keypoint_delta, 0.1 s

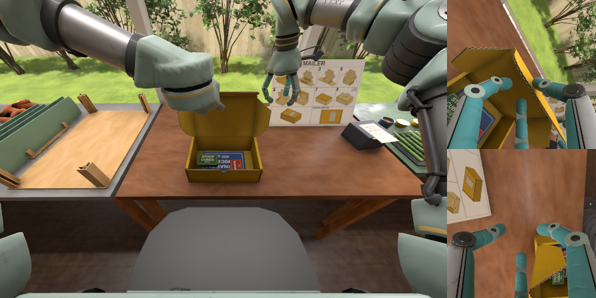R 203 251 486, 20 98 -1, -57 11 -81, 56, tips 0 -36 147, 31 18 147, -31 18 146. L -51 221 419, 1 56 83, 0 -83 56, 36, tips 0 28 146, 22 -13 147, -22 -13 147. Base. Head 0 46. Camera 1218, 0 72 69, 100 0 0

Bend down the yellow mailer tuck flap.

R500500500503500504497501497t500500500i500500500m500500501 L478484517501488510501514492t500511500i509495500m491495500 B500500500
